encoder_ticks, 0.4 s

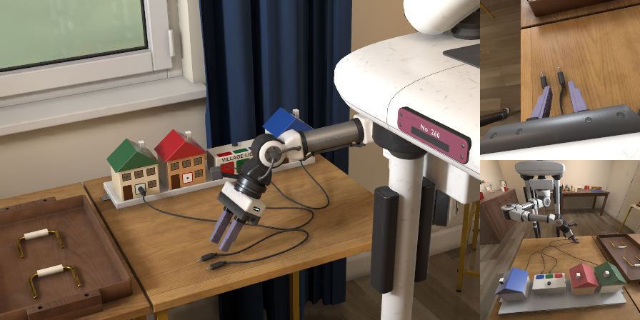R joints 45 90 -96 125 -84 51 -17, 611 242 38, -3 57 -82, 100 5 0, 32. Torso joints 520. Base. Camera -672 776 878, 82 -38 -42, -44 -90 -4
2565,3069,954,3467,1095,2632,1851,32,520,0,0,2048

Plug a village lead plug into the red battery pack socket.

2548,3062,951,3455,1094,2629,1849,32,520,0,0,2048
